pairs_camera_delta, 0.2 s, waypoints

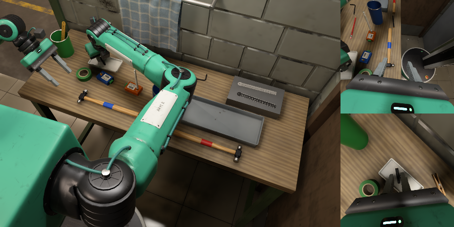R -289 -236 1182, -21 23 95, 84 -45 29, 20. L -375 -128 971, 59 67 45, -47 74 -48, 56. Base. Camera 911, 1 -53 -85

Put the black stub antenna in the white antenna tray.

R: position x=-2 y=-14 z=-35 rotation rx=-0.1 ry=+0.0 rz=-0.1 grip=+14 | L: position x=+0 y=+0 z=+0 rotation rx=+0.0 ry=+0.0 rz=+0.0 | base forward=+0 left=+0 turn_left=+0.0
